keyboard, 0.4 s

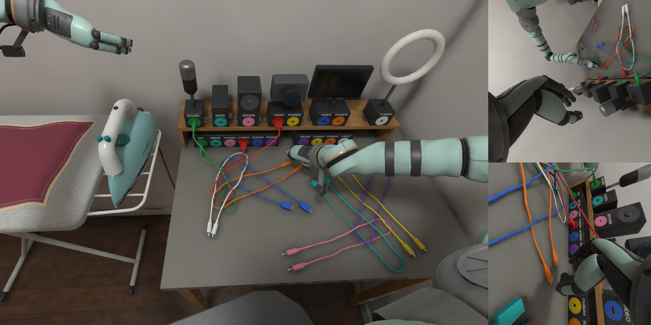R 183 552 436, 21 91 37, -79 -7 61, 13, tips 14 20 91, 15 55 91, 5 36 62. L -237 226 464, 45 53 72, -85 0 53, 20, tips 13 -23 105, 18 -55 105, 4 -56 105. Base. Head -19 46. Camera 606, 3 79 61, 100 -3 0

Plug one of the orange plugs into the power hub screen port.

R> f22 x5 thumb 0 1 0 index 1 -2 0 middle 0 0 -1
